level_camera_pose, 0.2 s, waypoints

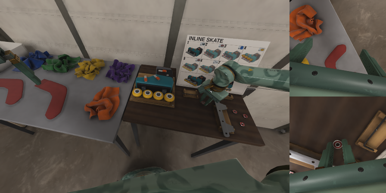R 334 476 326, 1 100 1, -50 0 87, 21. L -366 208 183, 0 100 0, -81 0 -59, 110. Base. Camera 1316, 0 80 61, 100 0 0
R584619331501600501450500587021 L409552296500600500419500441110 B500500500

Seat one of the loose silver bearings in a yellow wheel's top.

R569615333501600500430500572000
